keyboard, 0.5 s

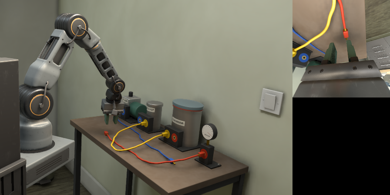R -135 454 1395, -8 98 18, -93 -1 -37, 30. Base. Camera 530, 2 23 97, 100 -8 0

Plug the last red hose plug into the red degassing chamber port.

> a8 f19 s6 i1 q1
